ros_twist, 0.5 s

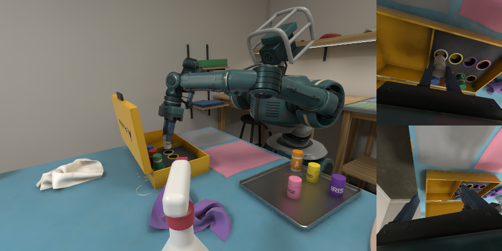R 466 -185 167, 46 21 -86, -43 90 0, 100. L 589 -7 89, 27 2 -96, -7 100 0, 28. Base. Camera 792 668 338, -38 -88 -29, -91 41 -6

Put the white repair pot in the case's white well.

right_twist: {linear: {x: 0.000, y: 0.000, z: 0.000}, angular: {x: 0.00, y: 0.00, z: 0.00}}
right_gripper: {position: 0.100}
left_twist: {linear: {x: 0.000, y: -0.001, z: -0.018}, angular: {x: 0.00, y: 0.00, z: 0.00}}
left_gripper: {position: 0.022}
cmd_vel: {linear: {x: 0.000, y: 0.000}, angular: {z: 0.000}}
